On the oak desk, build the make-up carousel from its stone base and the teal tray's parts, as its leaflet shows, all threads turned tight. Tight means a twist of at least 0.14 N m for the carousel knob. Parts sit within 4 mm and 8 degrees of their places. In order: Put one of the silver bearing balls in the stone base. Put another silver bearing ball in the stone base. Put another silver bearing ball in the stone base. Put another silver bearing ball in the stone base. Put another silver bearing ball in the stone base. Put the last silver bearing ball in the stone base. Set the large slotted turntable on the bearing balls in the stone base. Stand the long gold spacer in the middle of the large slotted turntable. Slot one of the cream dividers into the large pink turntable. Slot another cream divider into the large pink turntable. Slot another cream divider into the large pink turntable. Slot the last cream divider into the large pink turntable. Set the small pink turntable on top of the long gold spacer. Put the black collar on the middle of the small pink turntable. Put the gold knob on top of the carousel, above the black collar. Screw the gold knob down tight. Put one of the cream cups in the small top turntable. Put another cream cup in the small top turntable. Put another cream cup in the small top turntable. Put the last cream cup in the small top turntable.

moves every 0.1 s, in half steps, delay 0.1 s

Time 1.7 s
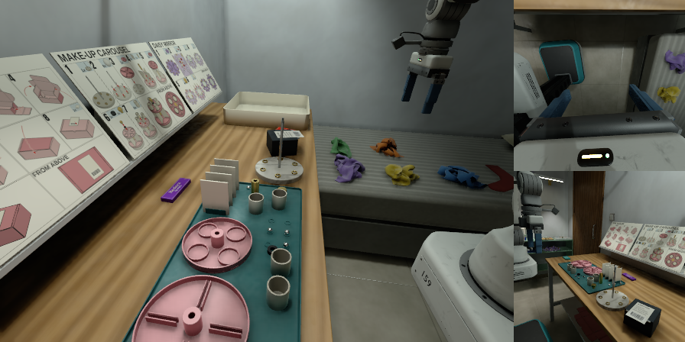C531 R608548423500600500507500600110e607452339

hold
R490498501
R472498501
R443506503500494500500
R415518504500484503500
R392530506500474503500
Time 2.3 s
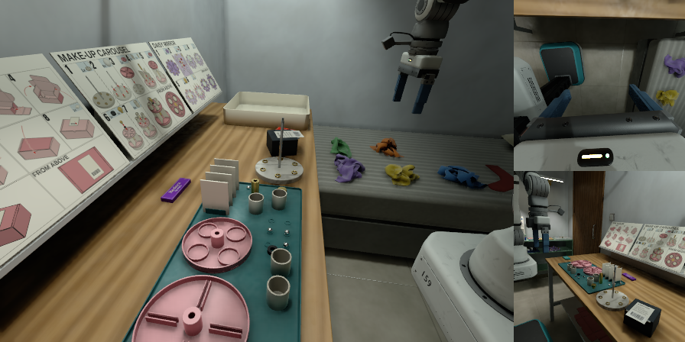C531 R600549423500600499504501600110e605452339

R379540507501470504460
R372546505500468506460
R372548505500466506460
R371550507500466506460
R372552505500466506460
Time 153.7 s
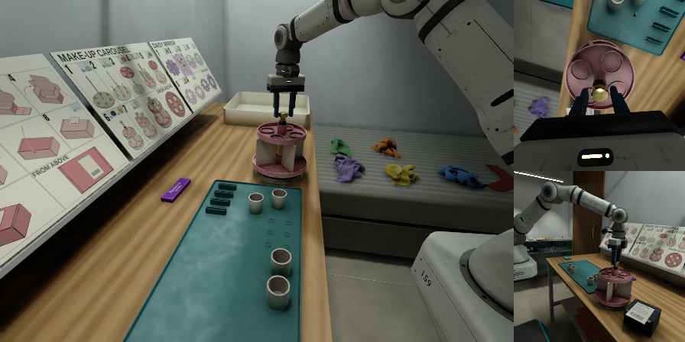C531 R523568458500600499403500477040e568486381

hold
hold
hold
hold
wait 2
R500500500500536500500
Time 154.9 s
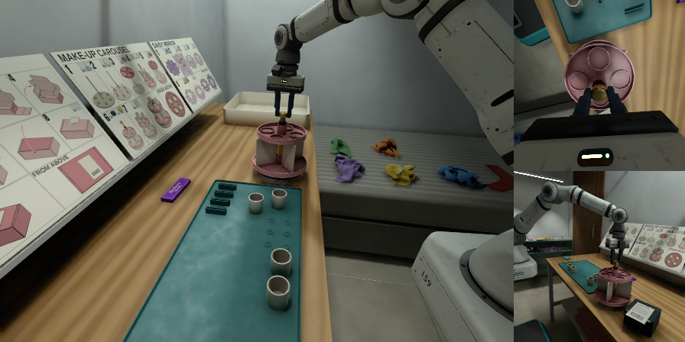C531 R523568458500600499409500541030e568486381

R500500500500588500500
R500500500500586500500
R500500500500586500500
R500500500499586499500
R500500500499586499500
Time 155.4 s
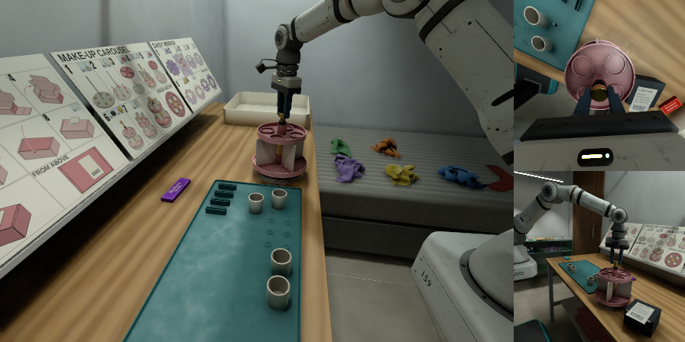C531 R523568458499600499466501594030e568486381

R500500500500586500500
R500500500500588500500
R500500500499588499500
R500500500499586499500
R500500500500586500500
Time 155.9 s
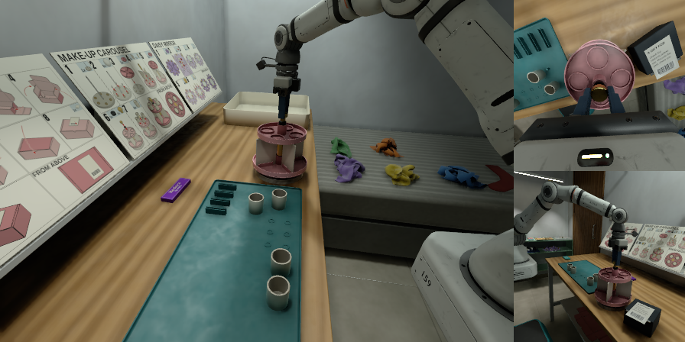C531 R523568458500600499544501590030e568486381

R500500500500586500500
R500500500500586500500
R500500500500586500500
R500500500500588500500
R500500500500588500500
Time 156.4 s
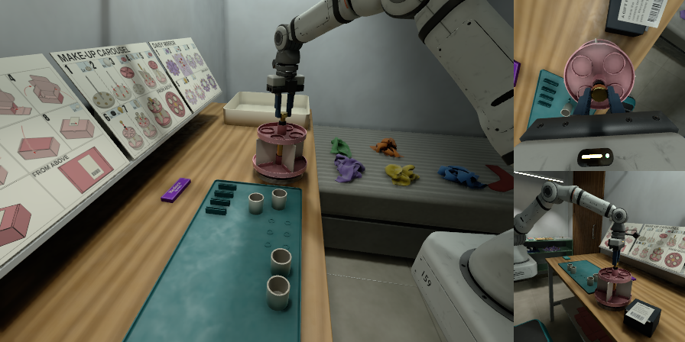C531 R523568458500600499595501531030e568486381

R501500501500586500500
R501500501500586500500
R501500501500584500500
R500500500500492500500
hold
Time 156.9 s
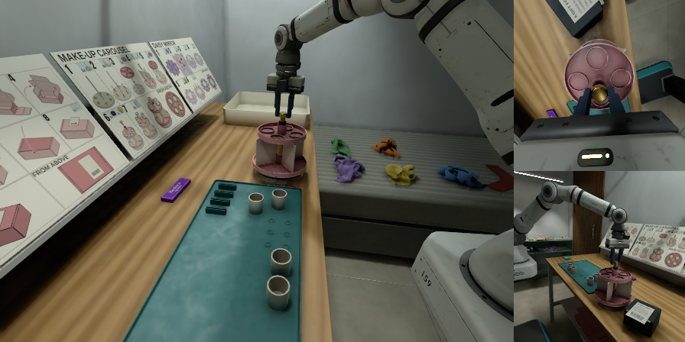C531 R523568458499600499592500461030e568486381

hold
hold
hold
R500500500500512500500
R500500500500526500500
R500500500500534500500
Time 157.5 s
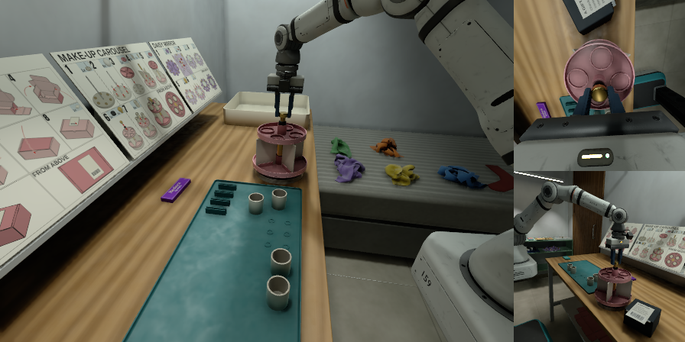C531 R523568458500600499597500476030e568486381

R500500500500532500500
R500500500500522500500
hold
hold
R500500500500502500511
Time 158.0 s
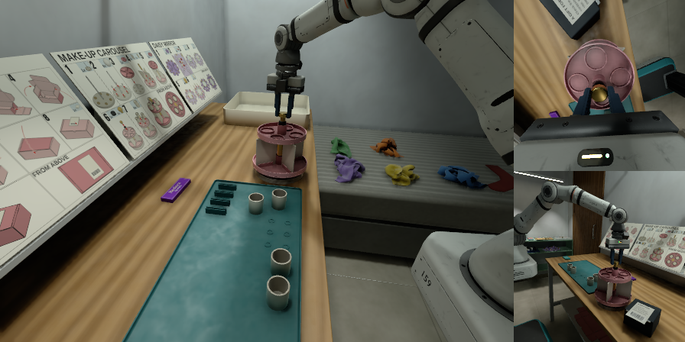C531 R523568458499600499590500457030e568486381

hold
hold
hold
hold
hold
R500496500
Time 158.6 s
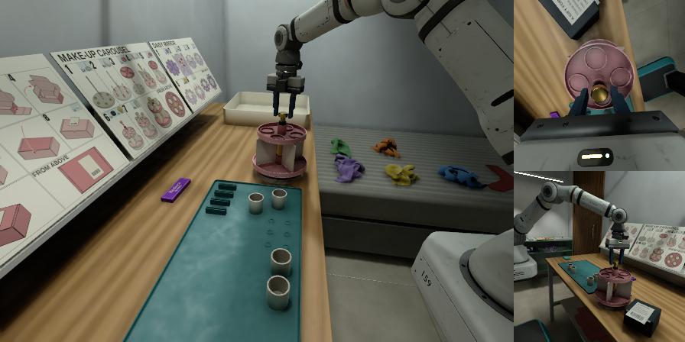C531 R523569458499600499590500456041e568486381

R500478500
R500460494
R500460479500494500500
R496476457500488500514
R495502432500478500500
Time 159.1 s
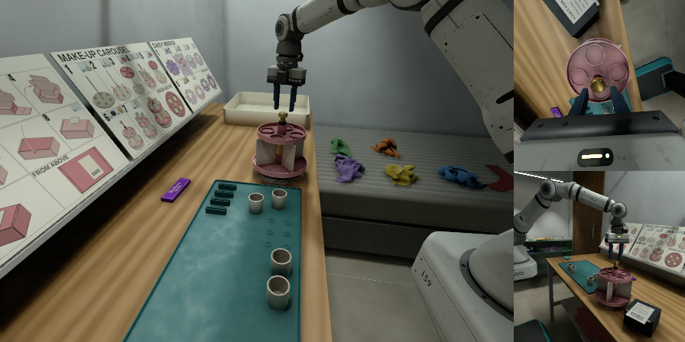C531 R523562455499600499591500459041e569483379

R493524412500472500500
R492542402500468500500
R492552402499466499500
R492560405499464499500
R492564410500464500500
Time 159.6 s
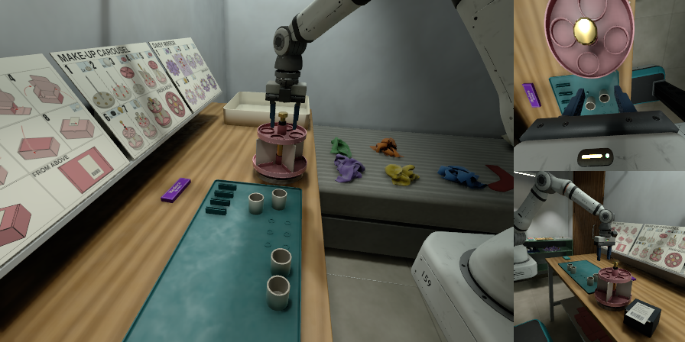C531 R521571431500600499599500485055e570472366

R493570412500466500500
R493576418499466501500
R495582426499466501500
R496582439500468500500
R497576455500476500500
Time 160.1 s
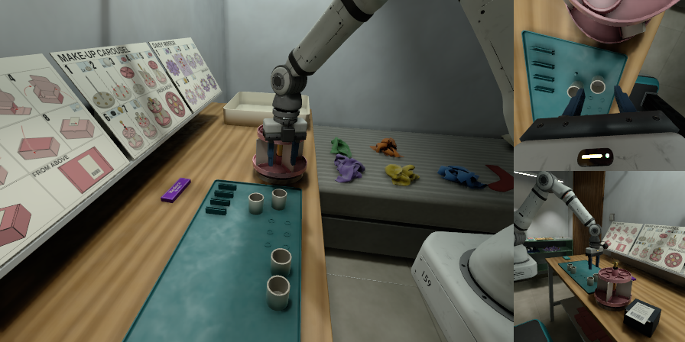C531 R520591410500600499598500517055e566470360

R497566470500484500500
R499552484
R500534494500498500500
R501516499
R500504500
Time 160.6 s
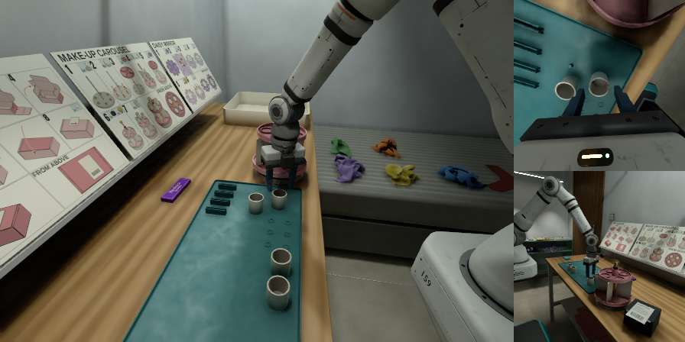C531 R519605404500600500596500527055e560475362

R500500500
hold
R500502500
R500516500
R500532500
R499536501
R500532500
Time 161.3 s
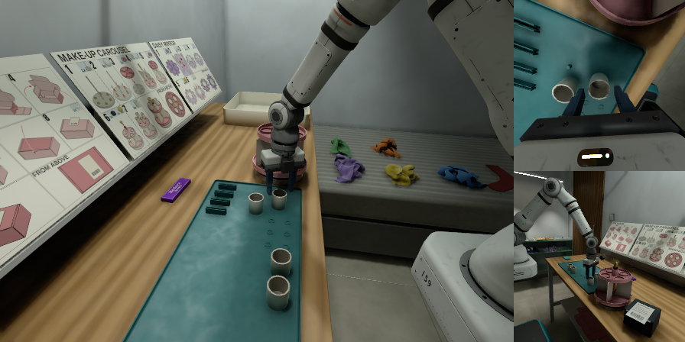C531 R519609404500600500596500527055e558477364

R500522500
R500514500
R500508500
hold
hold
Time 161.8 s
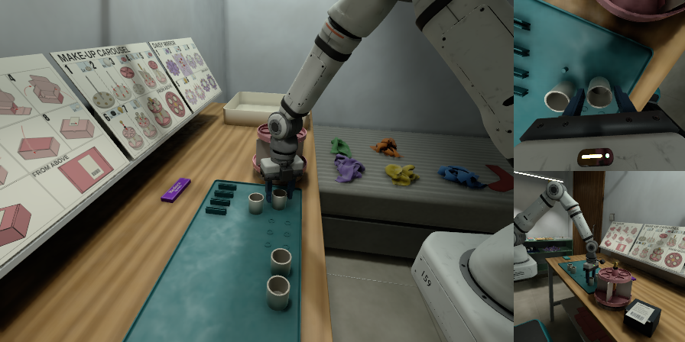C531 R519615404500600500596500527055e556480366

R501498501500500500460
R501498501500500500460
R500500500500500500460
R500500500500500500460
R500500500500500500460
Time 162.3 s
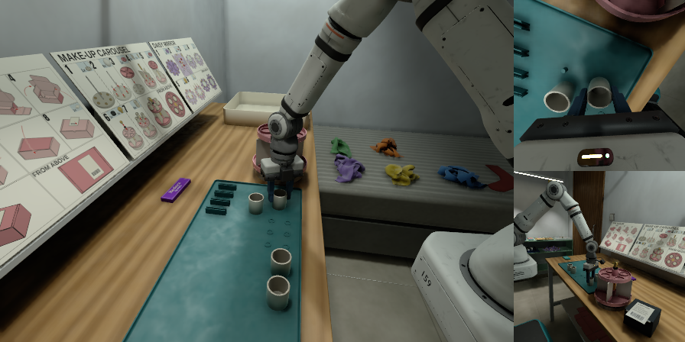C531 R519615404500600500596500527043e556480367

R500500500500500500490
R500496500500500500490
R500476500500500500490
R500452503
R502424514500498500500
R504406529500496500500
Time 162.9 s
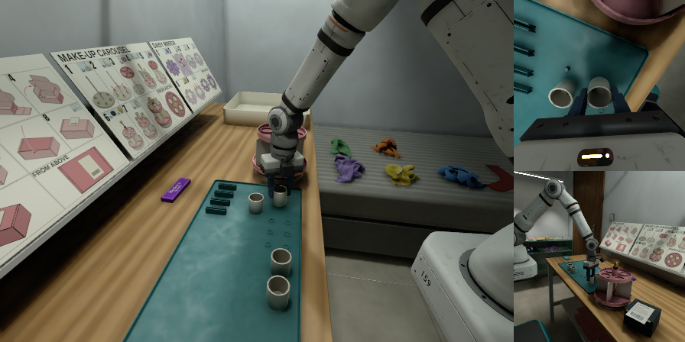C531 R519610405500600500596500527042e558478365

R507400540500494500500
R506400546
R507402553499496499500
R508406560499494499500
R510410564500494500500
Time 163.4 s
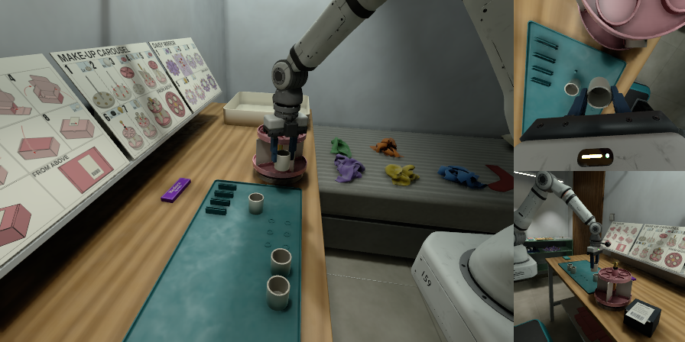C531 R520587414500600500595500530042e568469360

R508410566500494500500
R510412567500494500500
R511416571
R512420576500496500500
R512422578501494499500
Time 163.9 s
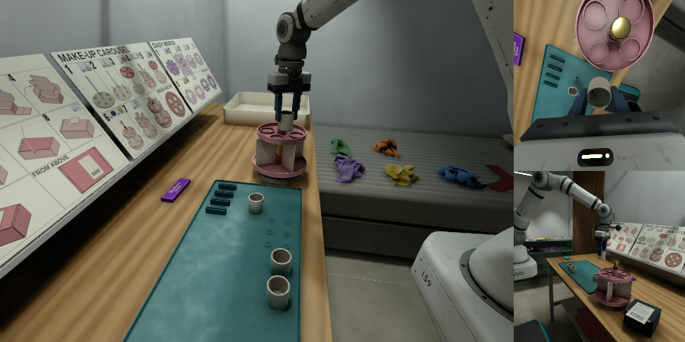C531 R523562431500600499593501536042e572469363

R512428581501494499500
R511434587500496500500
R511452590500496500500
R513474588500496500500
R510508577501496501500
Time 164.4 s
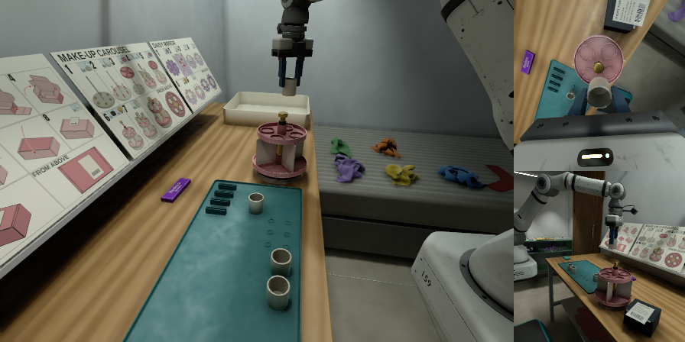C531 R526542455500600499591501540042e572478376

R508540563501496501500
R505572544501496499500
R504592529501496499500
R502592514
R501582504
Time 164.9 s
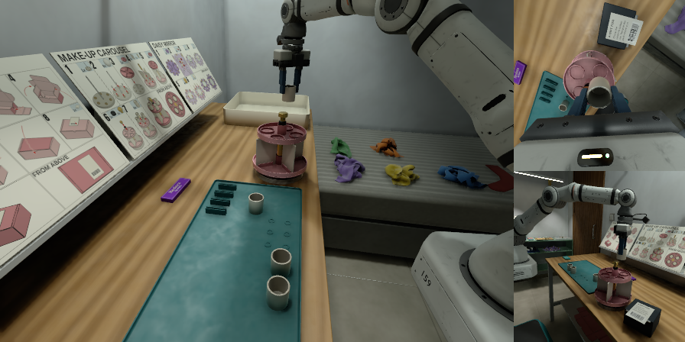C531 R528554470500600499590500544042e569493388

R500568500
R500558500
R500544500
R500528500
R499514499
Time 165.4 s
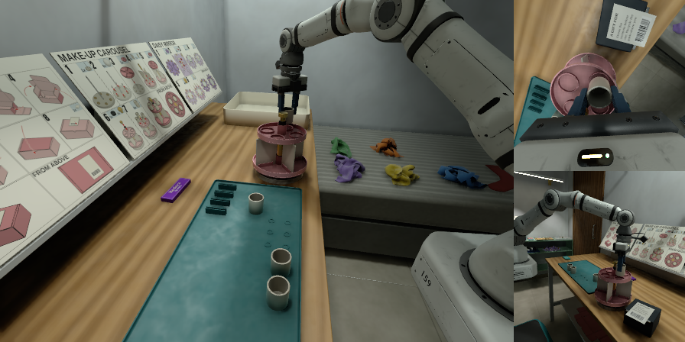C531 R528572471500600499590500544042e569496390

hold
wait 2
R500500500
R501504501
R503508500
R501508499
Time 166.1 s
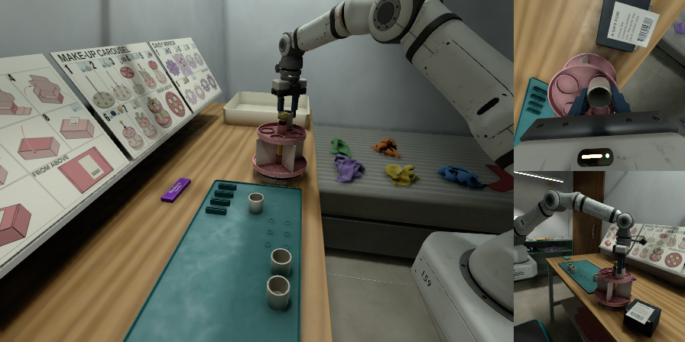C531 R528574471500600500590500544042e569496390

R500508500
R500508500
R500510500
R500508500
R500506500
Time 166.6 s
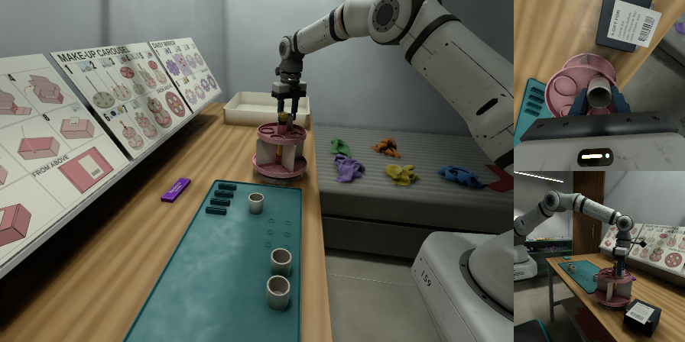C531 R528576471500600500590500544042e568497390

R500504500
hold
hold
hold
R500498500500500500511
hold
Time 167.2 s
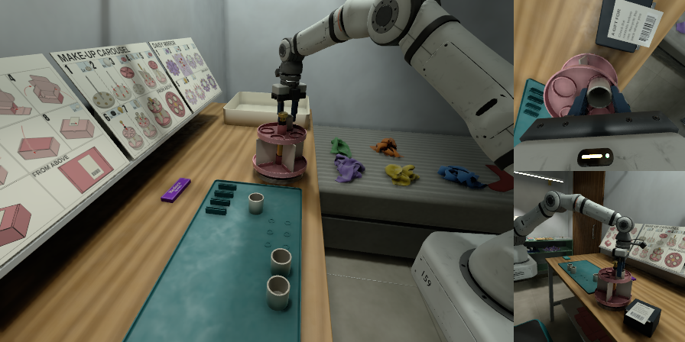C531 R528577471500600500590500544042e568497391

hold
hold
R500488500
R501468499
R499444496
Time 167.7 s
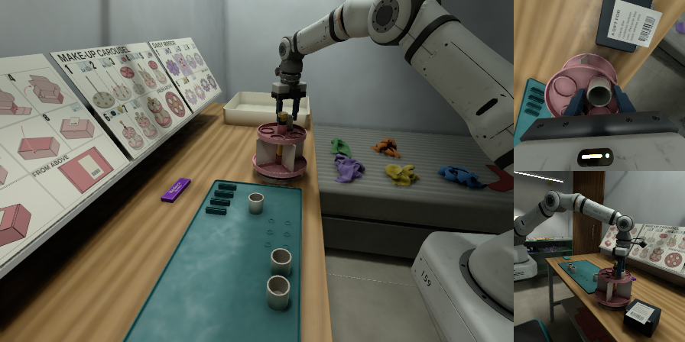C531 R528575471500600500590500544053e568497390

R493422493500498500500
R481418482
R469430463500496500500
R456454443500494500503
R447482427
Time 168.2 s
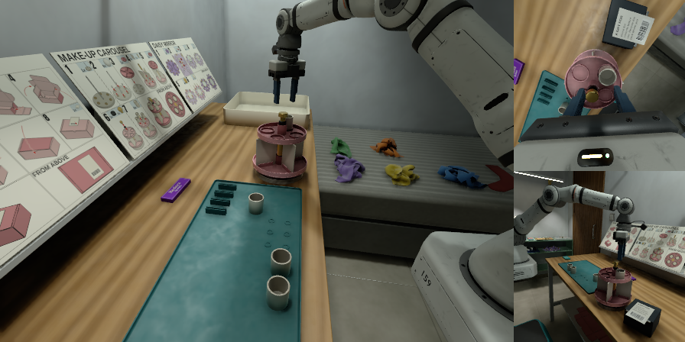C531 R523557465500600500589500546053e568491386

R445508415500496500500
R449528411500494500500
R455540411499494501500
R460548412497494500500
R466552412499494499500
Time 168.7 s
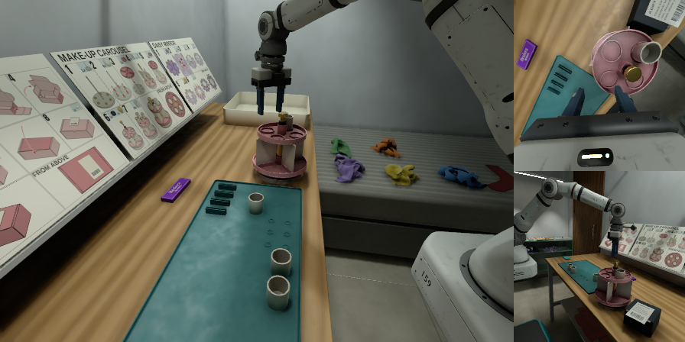C531 R510563442500600500586500550056e564480372

R470556414500494500500
R474560415499494501500
R480564416499494501500
R484568417500494500500
R488570419500494500500
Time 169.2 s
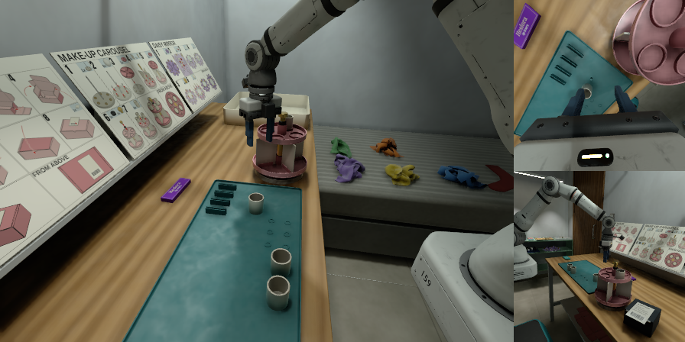C531 R503579419500600500584500555056e560475363

R491572425
R493574430500496500500
R499572442500496500500
R501566456
R501552475499498501500
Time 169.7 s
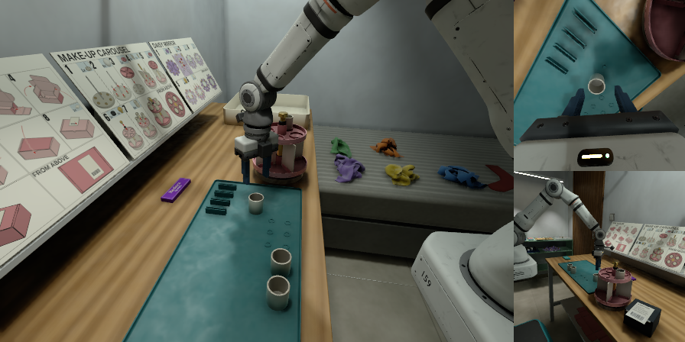C531 R502598401501600500581500558056e554476358

R502538487
R502524496
hold
hold
hold
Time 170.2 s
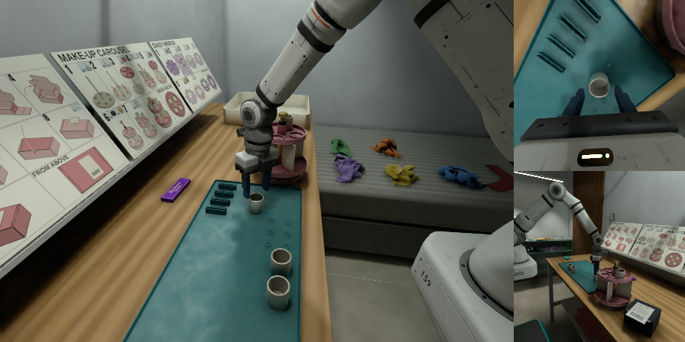C531 R502606399500600499581500559056e551479359

R500516500
R500532500
R500538500
R500530500
R501522499
